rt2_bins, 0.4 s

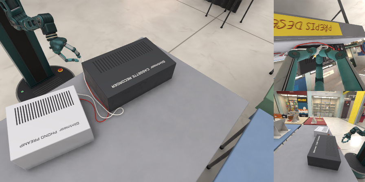R 533 114 861, 68 44 -59, -4 82 57, 5, tips 0 -18 152, 6 4 148, -6 4 149. Base. Camera 1281 -255 1563, -38 48 -79, 73 68 6

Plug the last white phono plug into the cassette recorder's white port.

0 126 121 132 80 139 158 203 128 128 128 128 128 128 128 128 128 128 128 128
